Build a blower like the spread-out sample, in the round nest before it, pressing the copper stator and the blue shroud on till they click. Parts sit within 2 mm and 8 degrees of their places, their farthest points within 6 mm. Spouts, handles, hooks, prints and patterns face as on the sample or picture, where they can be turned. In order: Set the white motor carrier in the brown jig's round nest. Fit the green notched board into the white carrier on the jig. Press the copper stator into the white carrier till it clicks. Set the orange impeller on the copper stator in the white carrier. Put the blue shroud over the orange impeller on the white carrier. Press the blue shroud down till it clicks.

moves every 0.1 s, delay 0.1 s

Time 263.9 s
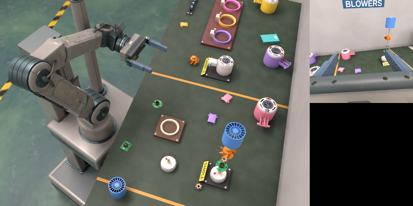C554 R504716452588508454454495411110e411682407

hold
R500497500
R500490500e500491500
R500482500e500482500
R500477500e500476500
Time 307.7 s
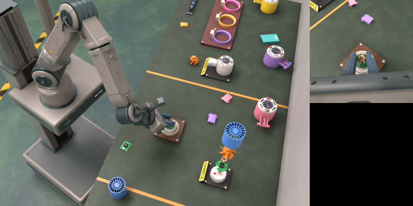C554 R517769422565569532544500410022e441670458

hold
hold
R500504500
R500506500
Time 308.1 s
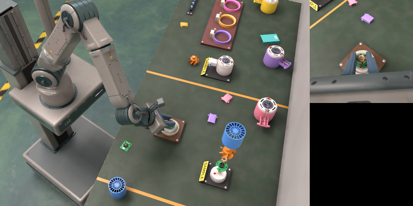C554 R517770422565569532544500410022e442671457

R500508500
R500509500
R500511500
R500513500
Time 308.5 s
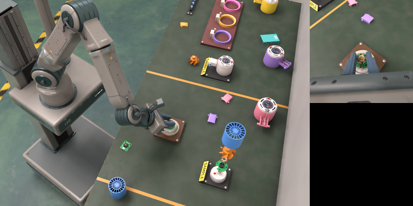C554 R517770422566568532544500410022e442671457

hold
hold
R500507500
R500502500499500503522
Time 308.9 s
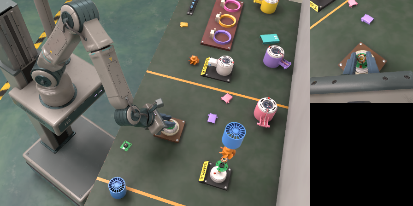C554 R517770422567567532544500410022e442671457

R500501500
hold
hold
R500498500
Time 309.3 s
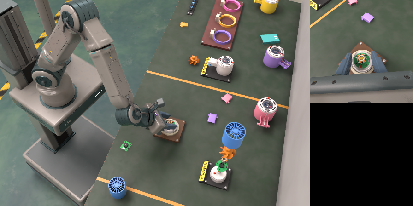C554 R517771422565569532544500410044e442671457

R500490501
R502482506500499500500
R508481527500498500500
R516486550500497501505
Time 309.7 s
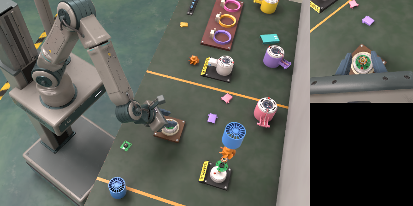C554 R517766424565569532544500410044e439669458

R521493564500496501500e488491526
R522496566e493494524
R521500565500497500500e495496522
R520500565500497500500
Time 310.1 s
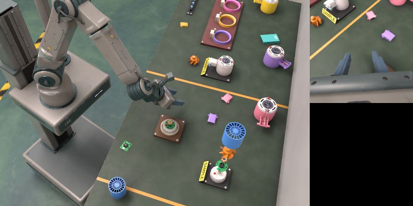C554 R525763448563570535548500412049e434666467

R521502565500496500500
R522502565500497500500
R521504565500497501500
R520505565499497500500
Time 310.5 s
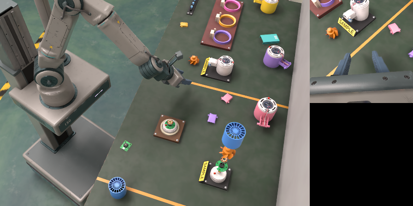C554 R533764475561570537552500415049e434666474

R521506565499496500500e512509524
R520508564500496500500
R519510559500497500500
R516511550500498500500
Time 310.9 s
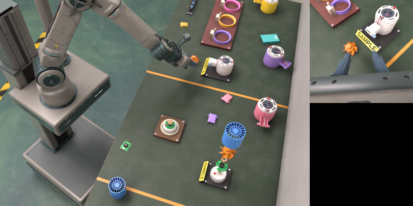C554 R540766497559571539556500417049e438669484

R512511535500498500500
R507510521
R503506508
hold
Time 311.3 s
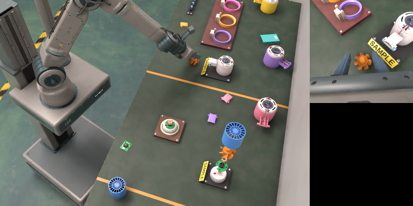C554 R545771514557571541558500419049e444673490

hold
hold
hold
R500504499
R500508498
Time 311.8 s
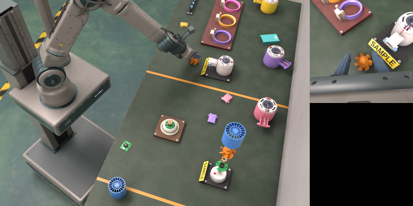C554 R545771514557571541558500419049e444673490

R500511498
R500510499
R500507500
R500504500500500500462
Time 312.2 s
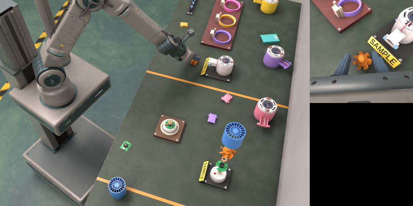C554 R545774513557571541558500418049e446675490

hold
hold
hold
R500498500
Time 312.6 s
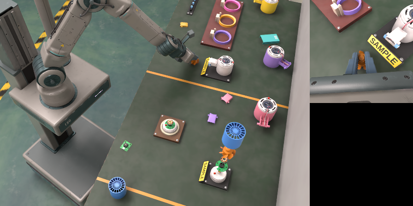C554 R545776513557571541558500418015e447675490

R499490500500501500495
R498481496500503500500
R494470481500507500500
R489465464500509500500
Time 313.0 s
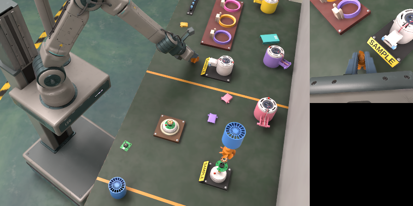C554 R545772513558571540557500418015e444673489

R484467450500510500500
R482475444500511500500
R481484441500511501500
R481488439500511501500e479489486
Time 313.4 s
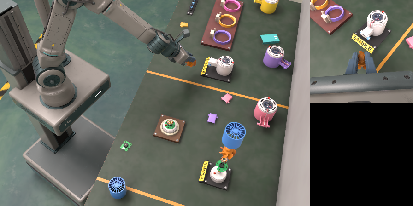C554 R539759492564571530543500410015e433666482

R480491439500510500500
R480493439500510500500
R480495438499511500500
R481497438499511500500
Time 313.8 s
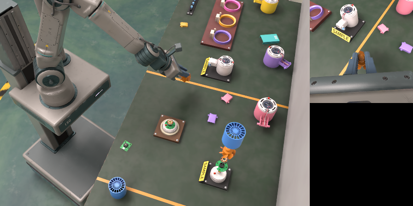C554 R531756468567571521530501405015e425662476

R480499438500511500500
R480500438500511500500
R480502438500511501500
R481503440500510501500
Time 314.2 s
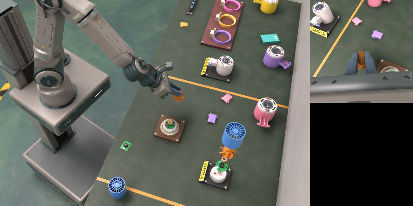C554 R525755446570571512517500401015e421660471

R484505448500509500500
R487506459500507500500e509503495
R491507475500505500500
R496506487499503500500
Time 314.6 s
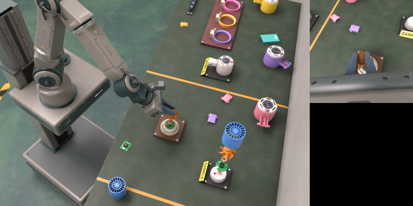C554 R517757423570571503504501400015e423661467

R498504494
hold
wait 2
R500500501
R500501501
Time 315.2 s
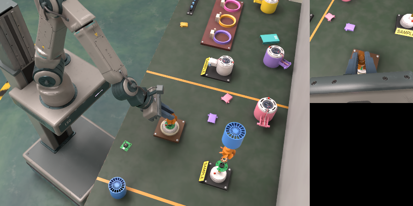C554 R517759421570571501502500400015e425662467

R500502501
R500504500
R500505500
R500506500
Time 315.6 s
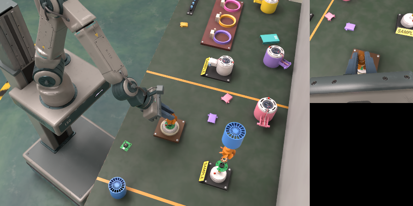C554 R517760421570571501502500400015e425662467

R500506500
R500506500
R500506500
R500506500
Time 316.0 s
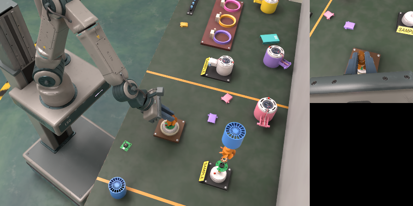C554 R517762421570571501502500400015e427662466

R500506500
R500505500
R500505500
R500506500
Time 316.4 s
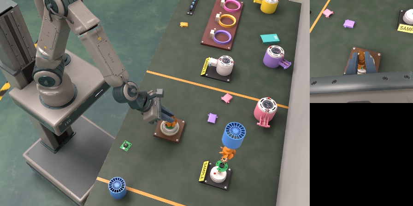C554 R517764421570571501502500400015e428663466

R500505500
hold
hold
R500500500500500500500
hold
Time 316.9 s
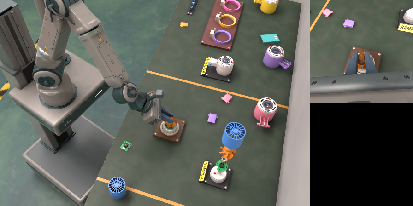C554 R517765421571571501502500400015e429663466

hold
hold
R501500500500500500521
hold
hold
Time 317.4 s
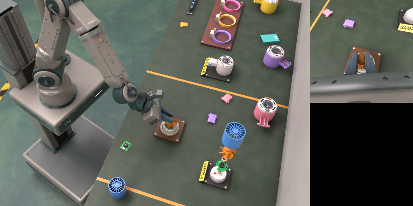C554 R517765421571571501502500400015e429663466

R500500500
hold
R499494500500502501500
R498486498500504501500
R488481483500508500500
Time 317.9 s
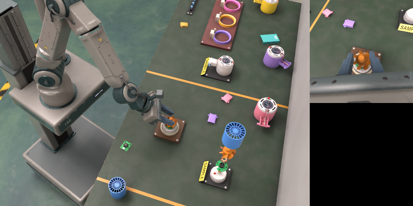C554 R517765421570571500501500400036e429663466

R474482463500512500540
R463489448500514501540
R460495445501514501538
R460500445500515501500
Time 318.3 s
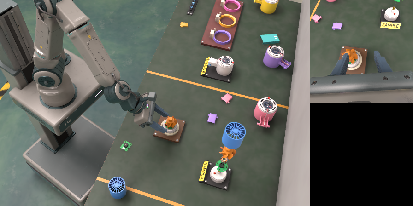C554 R511758412570571492489500401057e421661465

R460502445500515500500
R459504445500515500500e508503490
R459506444500515501500
R461507445500515501500
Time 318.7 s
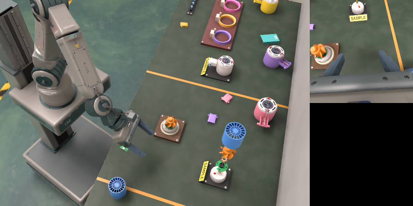C554 R495758390567572479469500405080e420661460

R461508445500515501500
R463510448500514500500
R467513455500512500500
R476513468500509501500
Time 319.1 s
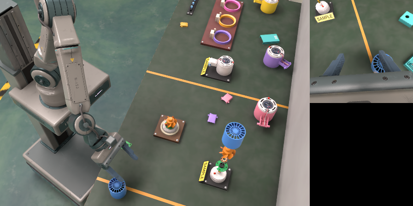C554 R477762365559572465449500414080e427664453

R485512481500506501500
R494508492
R498504497
hold
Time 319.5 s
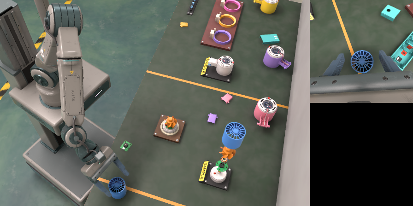C554 R470766356555573460441500419080e432668447

hold
R500503502
R499508503
R499516503e511507496
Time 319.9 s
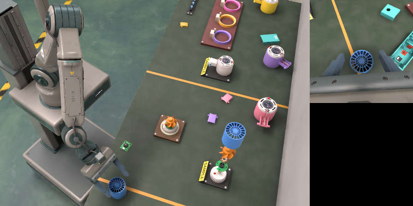C554 R470767356555573460441500419080e432668447

R499521501
R500521500
R500515500
R499509500
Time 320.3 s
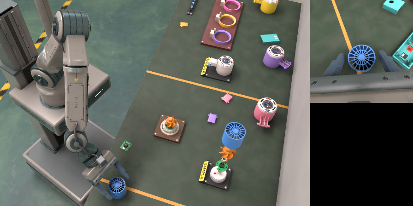C554 R470775356555573460441500419080e437671445

R500504500500500500471
hold
hold
hold
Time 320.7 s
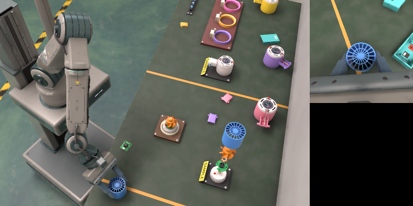C554 R470777356555573459441500419057e439672443

R500498501
R500490501500499500493
R502480503500496500504
R509465513500492500500
R518456525500489500500
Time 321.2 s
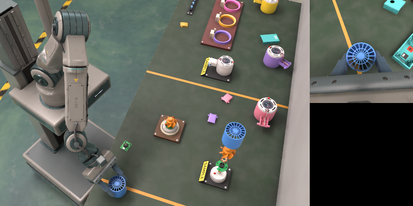C554 R470773357556573461443500418057e436670445

R528458538500487500500
R534468546500487500500
R538478550500487500500
R539482553500487500500
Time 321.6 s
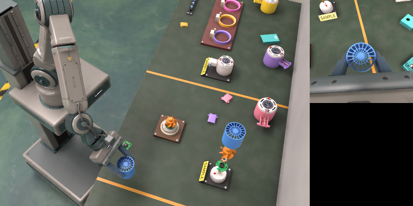C554 R480757370562573470457500410057e423662456

R540487554500486500500
R541491554501486500500
R540495554501487500500
R540497554500487499500e503499511
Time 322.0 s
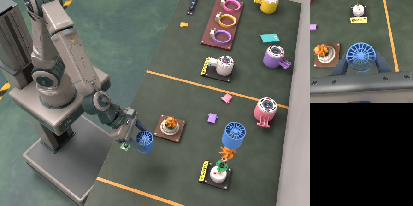C554 R494752389566573480472499404057e415659462

R540500554500486499500e508501511
R539504552500487500500
R531511542500489500500
R521516529500491500500
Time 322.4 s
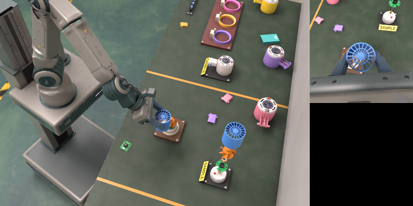C554 R511752414568573494492500400057e418660466

R510516514501494499500
R504512504501497500500
R500506500500499500500
R499502500
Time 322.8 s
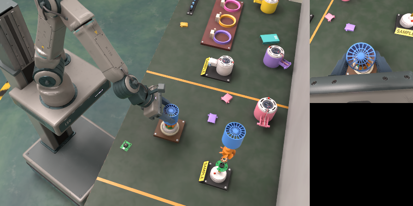C554 R517758421569573501501500400057e424661467

hold
hold
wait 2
R500501500
R501503500
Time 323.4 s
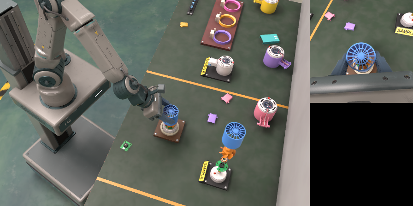C554 R517758421569573501501500400057e424661467

R501505500
R500505500
R499505500
R500506500
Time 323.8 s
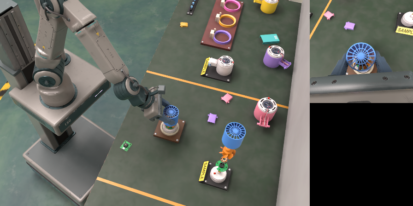C554 R517759421569573501501500400057e425662467

R500506500
R500506500
R500505500
R500506500
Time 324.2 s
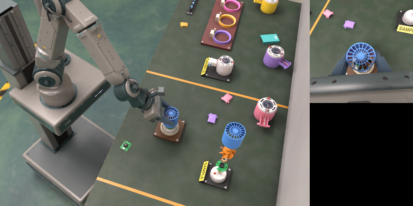C554 R517762422569573501501500400057e427663466

R500506500
R499506500
R500506500
R500506500
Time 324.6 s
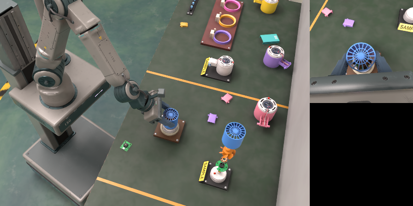C554 R517764421569573501501500400057e428663466

R500506500
R500506500
R500506500
R500506499
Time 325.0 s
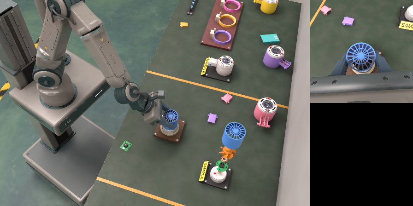C554 R517767422568573501501500400057e430664466

R500505499
R500504500
hold
hold
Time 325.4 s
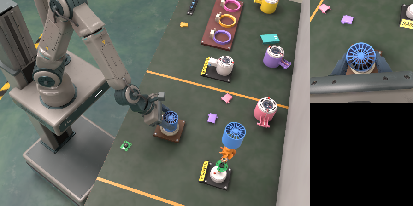C554 R517769421569573501501500400057e432665466

R500504500
R500506500
R500508500
R500511500
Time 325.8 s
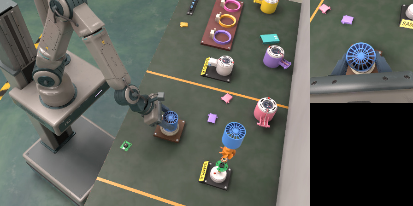C554 R517769421569572501501500400057e432665465

R500513500
R500515500
hold
hold
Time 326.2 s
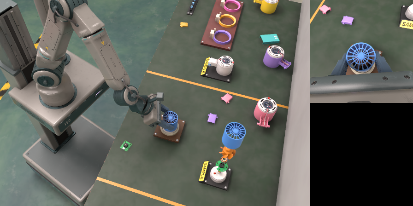C554 R517769421570571501501500400057e433665465

R500508501
R500503501500499503511
R500502500
hold
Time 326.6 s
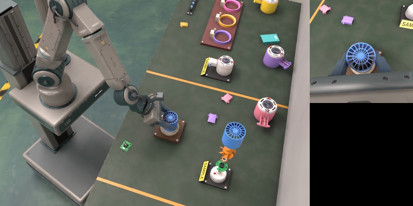C554 R517769421569572501501500400059e432665465

R501499500
R500496501
R500481501
R499467500
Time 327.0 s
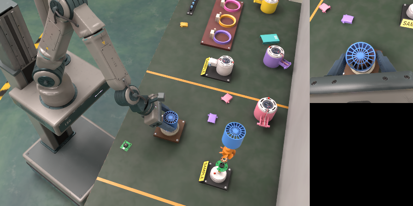C554 R517769421569573501502500400068e432665465

R498471499
R498487499
hold
hold
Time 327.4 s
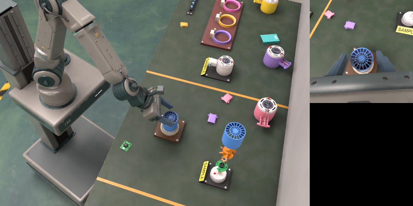C554 R516760421569573501502500400068e425662466

R500500500
R500500500500500500476
hold
R500500500
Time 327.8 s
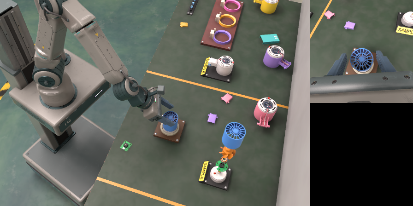C554 R517759421569573501502500400068e425662466

hold
R500502500
R500504500
R500506500
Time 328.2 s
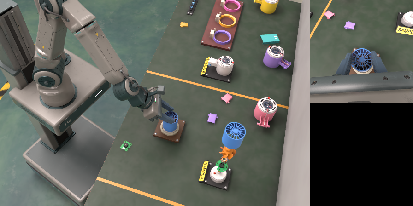C554 R517760421569573501502500400044e425662466

R500507500
R500510500
R500513500
R500515500
